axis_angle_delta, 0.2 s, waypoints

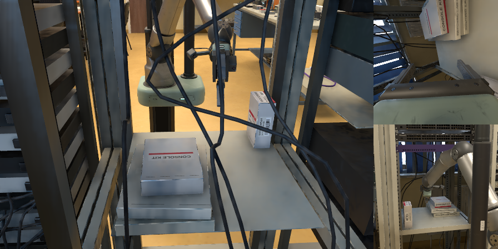R 703 190 196, 84 -9 -53, -52 11 -85, 110. Base. Camera 1481 53 468, -90 5 -43, 5 100 1

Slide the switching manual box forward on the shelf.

position: 0.4 -0.5 -3.1; rotation: -0.29 -0.96 0.00 4.8; gripper: 7.5
